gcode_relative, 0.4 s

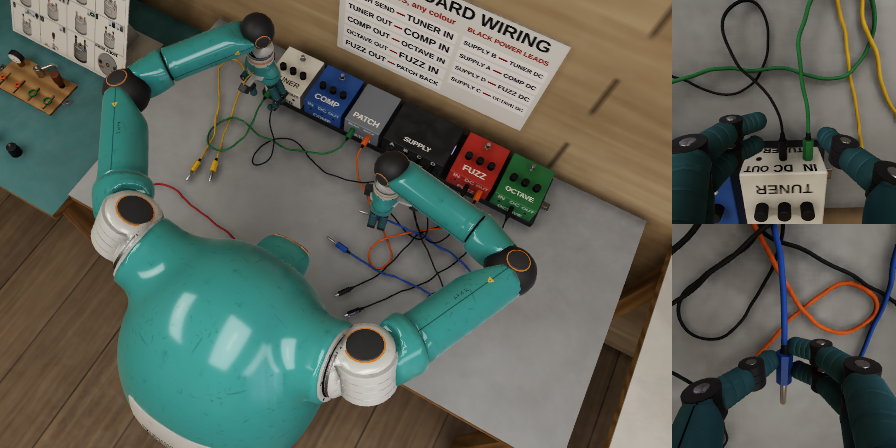R 418 -100 886, 1 0 -100, -98 -20 -1, 6, tips 0 -12 145, 12 10 146, -12 12 146. L 536 291 936, 0 1 -100, 7 100 1, 44, tips 0 37 146, 12 -23 147, -12 -25 147. Base. Camera -135 -241 2087, 37 17 -91, 49 -87 4

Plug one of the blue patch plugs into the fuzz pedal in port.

T1 G91 G1 X38.9 Y-45.4 Z19.3 A0.0 B0.0 C-38.2 S0.0
T2 G91 G1 X0.0 Y0.0 Z0.0 A0.0 B0.0 C0.0 S27.6
T2 M100 (thumb) 0.0 -7.5 -1.4
T2 M100 (index) 0.0 3.4 -0.5
T2 M100 (middle) 0.0 3.6 -1.5
